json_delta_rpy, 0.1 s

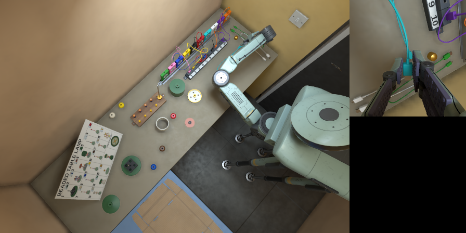R 531 -491 112, 30 -15 -94, 77 -55 33, 16. Base. Camera 563 445 1440, 10 -21 -97, -87 -49 1

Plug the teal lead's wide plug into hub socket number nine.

{"arm": {"position": {"x": 1.3, "y": 3.1, "z": 6.1}, "rotation": {"roll": 0.7, "pitch": -3.4, "yaw": -2.8}, "grip": 0.00}}
